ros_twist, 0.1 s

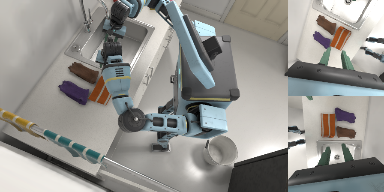R 471 -179 1253, 29 17 -94, 95 -9 28, 36. L 475 -26 1250, 25 -20 -95, -96 9 -28, 34. Base. Camera 314 567 2173, -5 -43 -90, -100 -5 7

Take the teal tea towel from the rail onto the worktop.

right_twist: {linear: {x: -0.014, y: -0.057, z: 0.208}, angular: {x: -0.04, y: 0.01, z: 0.27}}
right_gripper: {position: 0.036}
left_twist: {linear: {x: -0.055, y: -0.026, z: 0.208}, angular: {x: -0.08, y: -0.05, z: 0.27}}
left_gripper: {position: 0.038}
cmd_vel: {linear: {x: 0.000, y: 0.000}, angular: {z: 0.00}}
